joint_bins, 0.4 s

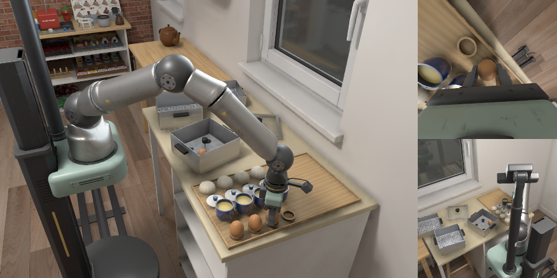R joints 45 57 7 76 -8 47 1, 514 -412 38, 0 0 -100, -61 -79 0, 42. Torso joints 494. Base. Camera 52 -1066 837, 30 78 -55, 93 -37 -1

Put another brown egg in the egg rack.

131 122 133 130 123 133 130 85 128 128 128 128
